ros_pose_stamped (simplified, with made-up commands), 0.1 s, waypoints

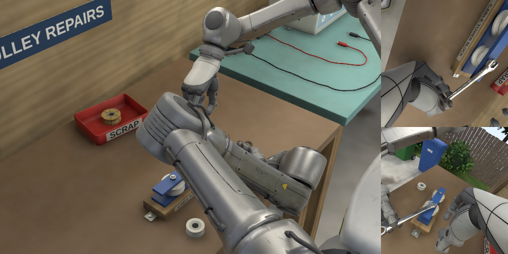R 603 -206 132, -14 6 -99, -2 100 6, 10, tips 17 32 122, 18 70 124, 7 47 80, -11 44 71. L 499 -227 67, 90 -43 3, -8 -11 99, 0, tips 17 -41 134, 26 -58 136, 7 -57 136, -11 -46 60. Base. Camera 10 575 861, 50 -61 -61, -77 -64 1
right_pose: {position: {x: 0.6034, y: -0.2063, z: 0.1316}, orientation: {x: 0.011, y: -0.997, z: -0.029, w: 0.070}}
right_gripper: {position: 0.0105}
right_thumb: {thumb_x: 0.0166, thumb_y: 0.0316, thumb_z: 0.1222}
right_index: {index_x: 0.0178, index_y: 0.0700, index_z: 0.1238}
right_middle: {middle_x: 0.0070, middle_y: 0.0466, middle_z: 0.0798}
right_ring: {ring_x: -0.0108, ring_y: 0.0435, ring_z: 0.0713}
left_pose: {position: {x: 0.4989, y: -0.2271, z: 0.0665}, orientation: {x: 0.613, y: 0.333, z: 0.423, w: 0.579}}
left_gripper: {position: 0.0002}
left_thumb: {thumb_x: 0.0170, thumb_y: -0.0410, thumb_z: 0.1343}
left_index: {index_x: 0.0263, index_y: -0.0576, index_z: 0.1361}
left_middle: {middle_x: 0.0066, middle_y: -0.0572, middle_z: 0.1355}
left_ring: {ring_x: -0.0107, ring_y: -0.0463, ring_z: 0.0598}
base: {forward: 0.0000, left: 0.0000, turn_left: 0.000}

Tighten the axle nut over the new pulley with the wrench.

right_pose: {position: {x: 0.6034, y: -0.2062, z: 0.1317}, orientation: {x: 0.012, y: -0.997, z: -0.028, w: 0.070}}
right_thumb: {thumb_x: 0.0166, thumb_y: 0.0309, thumb_z: 0.1223}
right_index: {index_x: 0.0177, index_y: 0.0696, index_z: 0.1236}
right_middle: {middle_x: 0.0070, middle_y: 0.0468, middle_z: 0.0800}
right_ring: {ring_x: -0.0108, ring_y: 0.0437, ring_z: 0.0704}
left_pose: {position: {x: 0.4962, y: -0.2264, z: 0.0701}, orientation: {x: 0.642, y: 0.369, z: 0.383, w: 0.553}}
left_gripper: {position: 0.0000}
left_thumb: {thumb_x: 0.0165, thumb_y: -0.0511, thumb_z: 0.1312}
left_index: {index_x: 0.0237, index_y: -0.0504, index_z: 0.1337}
left_middle: {middle_x: 0.0064, middle_y: -0.0546, middle_z: 0.1343}
left_ring: {ring_x: -0.0107, ring_y: -0.0462, ring_z: 0.0601}
base: {forward: 0.0000, left: 0.0000, turn_left: -0.001}
